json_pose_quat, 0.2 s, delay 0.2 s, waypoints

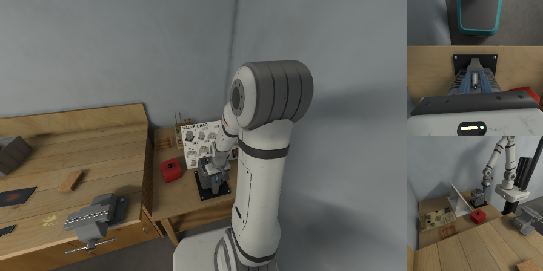R 383 -20 154, 0 0 -100, -13 99 0, 20. Base. Camera 7 132 785, 75 -16 -64, -21 -98 0
{"arm": {"position": [0.383, -0.020, 0.154], "rotation": [0.001, -0.067, 0.998, -0.001], "gripper": 0.020}, "base": [0.000, 0.000, 0.000]}

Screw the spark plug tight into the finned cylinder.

{"arm": {"position": [0.382, -0.019, 0.155], "gripper": 0.030}}
